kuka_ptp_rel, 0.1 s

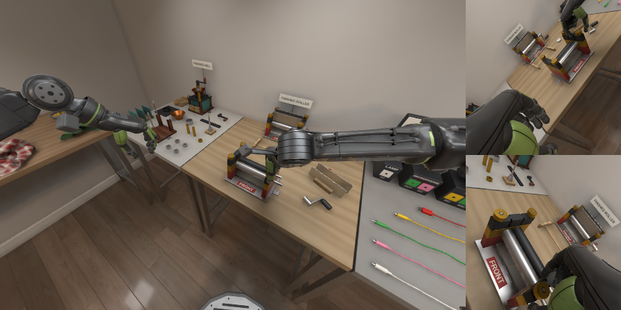R joints 107 34 -109 118 60 -73 92, 475 -83 141, 0 0 -100, 100 0 0, 27, tips 15 17 124, 15 76 125, 7 43 74, -10 40 66, -22 39 60. L joints 107 75 -92 104 111 -68 -21, 450 308 231, -1 0 -100, -64 77 0, 30, tips 15 -24 125, 21 -69 126, 4 -69 126, -13 -69 122, -27 -71 109. Torso joints 436. Base. Camera 106 9 551, 74 6 -67, 8 -100 0

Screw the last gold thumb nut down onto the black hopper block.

R: PTP_REL {A1 0.04, A2 0.04, A3 0.02, A4 0.08, A5 0.03, A6 -0.06, A7 0.00}
R: GRIP(27.6)
L: PTP_REL {A1 -0.02, A2 0.03, A3 0.00, A4 -0.04, A5 0.03, A6 0.00, A7 -0.07}
SET_base({forward -0.1, left -0.1, turn_left -0.04})
